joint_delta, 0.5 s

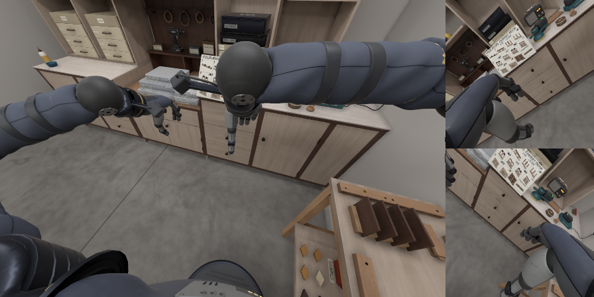R joints 113 12 -86 112 -103 96 -81, 438 48 343, 0 0 -100, 100 0 0, 96, tips 15 -12 123, 21 106 124, 4 106 125, -13 107 122, -28 104 102. L joints 88 78 -74 133 63 -68 51, 485 270 303, 20 -3 -98, -97 14 -21, 51, tips 15 -14 124, 24 -80 125, 6 -80 125, -10 -40 66, -22 -39 60. Torso joints 766. Base. Head 12 47. Camera 128 17 617, 67 14 -73, 21 -98 0

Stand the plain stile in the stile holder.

R500502500501500500499500 L501497501501499497503501t500500500i500500500m500500500l500500500 B500500387 E501500
